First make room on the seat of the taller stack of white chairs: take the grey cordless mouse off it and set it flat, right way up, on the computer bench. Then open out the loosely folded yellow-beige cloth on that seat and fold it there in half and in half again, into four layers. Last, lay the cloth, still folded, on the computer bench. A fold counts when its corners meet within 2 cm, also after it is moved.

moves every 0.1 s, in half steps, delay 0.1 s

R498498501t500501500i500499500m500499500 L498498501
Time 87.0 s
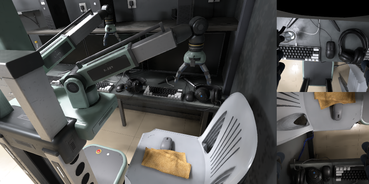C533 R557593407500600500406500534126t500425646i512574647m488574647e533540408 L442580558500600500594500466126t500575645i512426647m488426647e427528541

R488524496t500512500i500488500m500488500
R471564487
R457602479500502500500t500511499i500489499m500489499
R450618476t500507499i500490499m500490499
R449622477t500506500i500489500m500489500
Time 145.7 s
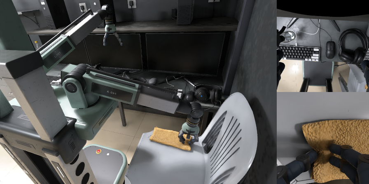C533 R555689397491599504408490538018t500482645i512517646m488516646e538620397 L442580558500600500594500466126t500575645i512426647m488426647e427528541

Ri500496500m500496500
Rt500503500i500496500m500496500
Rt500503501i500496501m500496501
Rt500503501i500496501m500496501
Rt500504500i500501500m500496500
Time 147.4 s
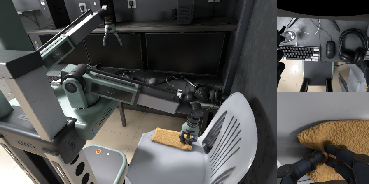C533 R555689396490599504408489539001t500492645i512510645m488509646e538620397 L442580558500600500594500466126t500575645i512426647m488426647e427528541

R458450519
R451444523
R441450526
R433458529
R426468533
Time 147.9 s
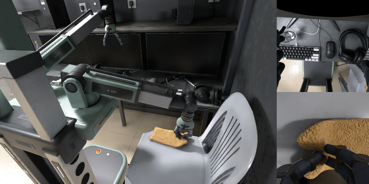C533 R546680401491599504408490539000t500492646i512510645m488508647e526611401 L442580558500600500594500466126t500575645i512426647m488426647e427528541

R424480532
R426496533
R430510531
R438518528
R445524524
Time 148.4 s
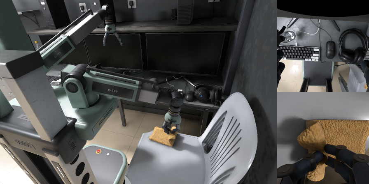C533 R531677407491599504408490539000t500492646i512510645m488508647e513609405 L442580558500600500594500466126t500575645i512426647m488426647e427528541

R448526522
R454526521
R466518514
hold
hold
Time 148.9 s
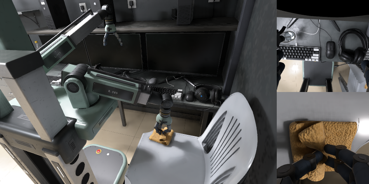C533 R521683411491599504408490539000t500492646i512510645m488508647e503613409 L442580558500600500594500466126t500575645i512426647m488426647e427528541

hold
R497478502
R494462506
R487454510500502500500
R482466513500506500500
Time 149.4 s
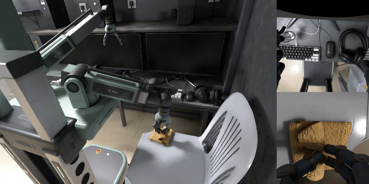C533 R519680412490599504408490539000t500492646i512510645m488508647e502611409 L442580558500600500594500466126t500575645i512426647m488426647e427528541

R479492512500508500500
R481516511500508500500
R485534509
R490536506
R493526504
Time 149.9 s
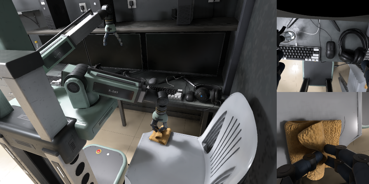C533 R516681414491599505410490543000t500492645i512510645m488508647e498611411 L442580558500600500594500466126t500575645i512426647m488426647e427528541

hold
hold
hold
R506498499t500519490i500489495m500484493
R510500497t500521488i500487494m500482492
R510500497t500513492i500492496m500489494
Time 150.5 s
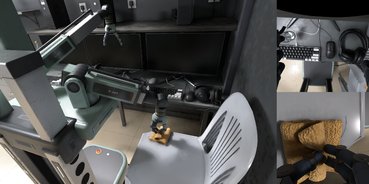C533 R516683414491599505410489543000t500492645i512510645m488508647e498612411 L442580558500600500594500466126t500575645i512426647m488426647e427528541

Rt500498498i500503500m500503499
Rt500487500i500511501m500512500
Rt500486501i500513502m500514501
Rt500486501i500512502m500512501
Rt500494500i500505501m500506500
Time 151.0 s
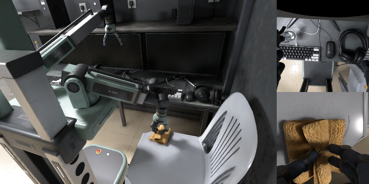C533 R517683414491599505410489543025t500478646i512520647m488520647e499613411 L442580558500600500594500466126t500575645i512426647m488426647e427528541

Rt500499500
hold
Rm500499500
hold
hold
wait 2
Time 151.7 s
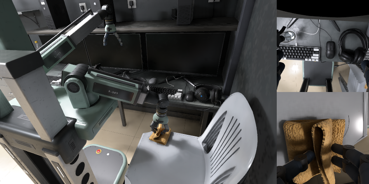C533 R517683414491599505410489543027t500477646i512522647m488521647e499613411 L442580558500600500594500466126t500575645i512426647m488426647e427528541

hold
R489496505
R480490510
R472476515499500505500
R473460514500500512500
R478446514500500516500
R486438508500500516500t500494500i500505500m500506500
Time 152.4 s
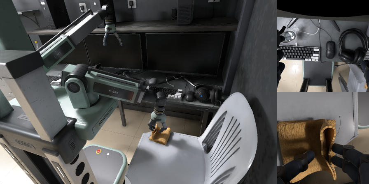C533 R513680416488599504411487543027t500477646i512522647m488521647e497610412 L442580558500600500594500466126t500575645i512426647m488426647e427528541

R506442499500500507500i500506500m500507500
R528452485500500496500t500494500
R549480473502500487500
R562506467502500487500
R570528465503500493500
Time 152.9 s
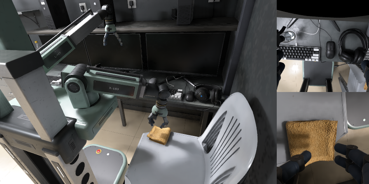C533 R515670414485599505411485543039t500471646i512528647m488528647e500602411 L442580558500600500594500466126t500575645i512426647m488426647e427528541

R568534466
R548526475
hold
R505502497500500500500
hold
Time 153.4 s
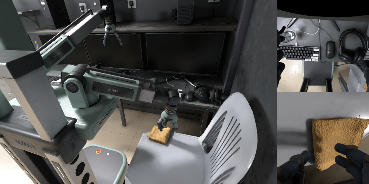C533 R528675408488599506411486543040t500471646i512528647m488528647e511607406 L442580558500600500594500466126t500575645i512426647m488426647e427528541

hold
R495520503
R491542508500502500500
R489556509
R491556508
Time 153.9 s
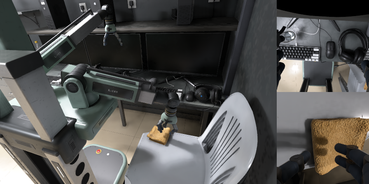C533 R527680409487599506411486543040t500471646i512528647m488528647e511610406 L442580558500600500594500466126t500575645i512426647m488426647e427528541

R493548504
R497538502
R498522501
hold
R498502501
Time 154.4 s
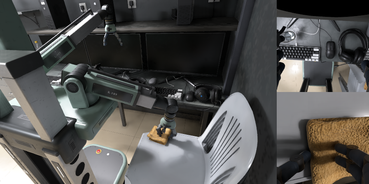C533 R526689410488599506411486544040t500471645i512528647m488528647e510618407 L442580558500600500594500466126t500575645i512426647m488426647e427528541

Rt500505500i500494500m500495500
hold
hold
Rt500505500i500494500m500495500
Rt500505500i500494500m500495500
Rt500505500m500495500
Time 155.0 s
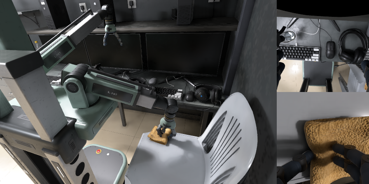C533 R526689410487599506411486544031t500476645i512524647m488524647e510618407 L442580558500600500594500466126t500575645i512426647m488426647e427528541

Rt500505500i500494500m500495500
Rt500505500i500494500m500495500
Rt500505500i500494500m500495500
Rt500505500i500494500m500495500
Rt500505500i500493499m500495500
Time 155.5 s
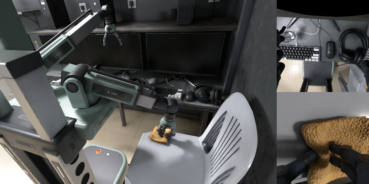C533 R526689410487599507411486544019t500483646i512518647m488518647e510618407 L442580558500600500594500466126t500575645i512426647m488426647e427528541

Rt500506500i500498499m500495500
Rt500507499m500494499
Rt500502499m500493499
Rt500506498i500495499m500496499
Rt500512495i500490497m500491497
Rt500518492i500486496m500487495
Rt500518491i500485495m500486494
hold
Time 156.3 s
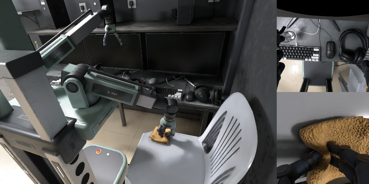C533 R526688410487599507411486543007t500491644i512515646m488515647e510618407 L442580558500600500594500466126t500575645i512426647m488426647e427528541

Rt500513494
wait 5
R495480503
R490458506
R485438509
R484430508
R484430508
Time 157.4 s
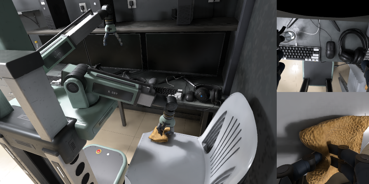C533 R524683410487599506411486544006t500491644i512514646m488514646e509613407 L442580558500600500594500466126t500575645i512426647m488426647e427528541

R484434508
R490454506
R493476504
hold
hold
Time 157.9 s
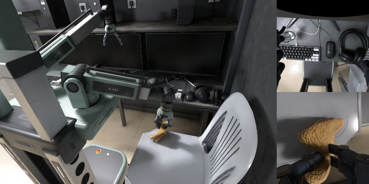C533 R522672412488599506411486544006t500491644i512514646m488514646e505604408 L442580558500600500594500466126t500575645i512426647m488426647e427528541

hold
hold
hold
hold
R508462525
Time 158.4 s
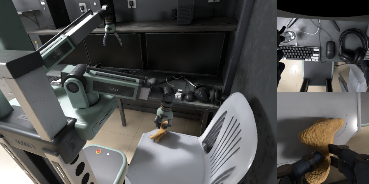C533 R522672412488599506411486544006t500491644i512514646m488514646e505604408 L442580558500600500594500466126t500575645i512426647m488426647e427528541

R516424553
R524394574
R524390581
R524390581
R525392583
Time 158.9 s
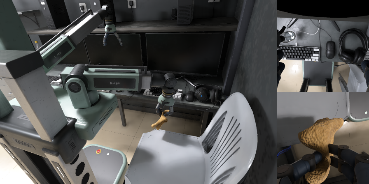C533 R526652426488599506411486544006t500491644i512514646m488514646e509589419 L442580558500600500594500466126t500575645i512426647m488426647e427528541

R528398588
R529404594
R532416602
R533428611501498502500
R537444618501496502500
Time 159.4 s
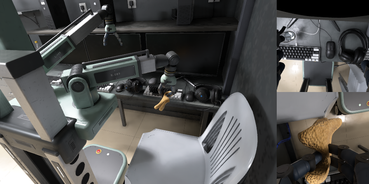C533 R532634444488599506411486544006t500491644i512514646m488514646e514576432 L442580558500600500594500466126t500575645i512426647m488426647e427528541

R538456624501496502500
R539470626501494502500
R538482629
R540492630503494501500
R540496630503494501500
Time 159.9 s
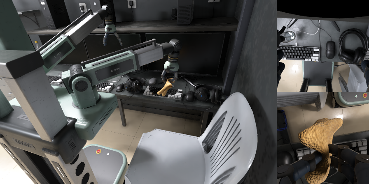C533 R541627474486599506410485540006t500491644i512514646m488514646e527568460 L442580558500600500594500466126t500575645i512426647m488426647e427528541

R541498629503494501500
R541498629501494502500
R541498632
R540498630503496501500
R538502629507496496500
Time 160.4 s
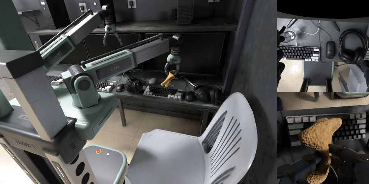C533 R548627500484599505408484537006t500491644i512514646m488514646e536568480 L442580558500600500594500466126t500575645i512426647m488426647e427528541

R536512621509496492500
R529536594511498487500
R521558562511500487500
R515576528508500490500
R516582507505500492500
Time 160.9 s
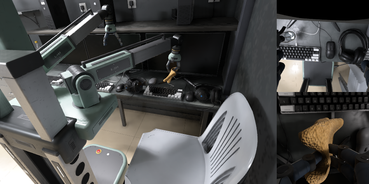C533 R555635522491599512407488534006t500491644i512514646m488514646e541575500 L442580558500600500594500466126t500575645i512426647m488426647e427528541

R522576494505500492500
R531568486505502490500
R536560483507502489500
R539556483506502487500
R537550484506502487500
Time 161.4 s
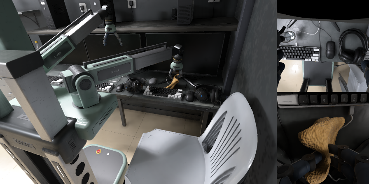C533 R561650520497599515406492534006t500491644i512514646m488514646e543587497 L442580558500600500594500466126t500575645i512426647m488426647e427528541

R536546485506502487500
R531542486507502489500
R528540488505502490500
R524540490505502490500
R524536490505502490500
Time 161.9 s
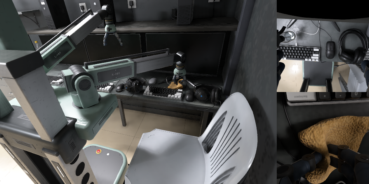C533 R569660517505598520407498535006t500491644i512513646m488514646e545596492 L442580558500600500594500466126t500575645i512426647m488426647e427528541

R516526492
hold
R502502499499500498500
hold
hold
